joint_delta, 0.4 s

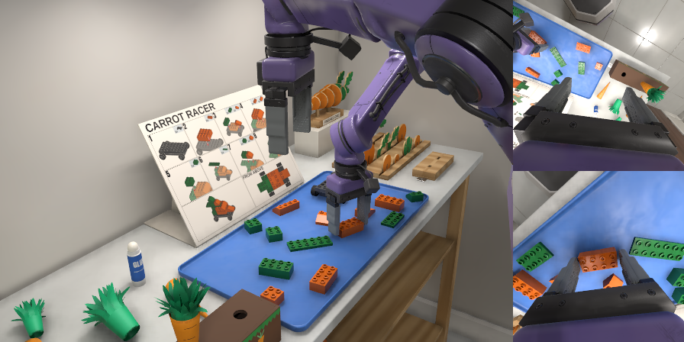R joints 119 32 50 114 -56 -70 125, 437 -120 26, 1 -1 -100, 59 81 0, 73. L joints 151 32 51 93 -5 -111 80, 465 161 330, 0 0 -100, 0 100 0, 94. Torso joints 656. Camera 217 820 574, 39 -83 -40, -91 -41 -5

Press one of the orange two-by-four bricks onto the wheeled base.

R502503501501502500495480
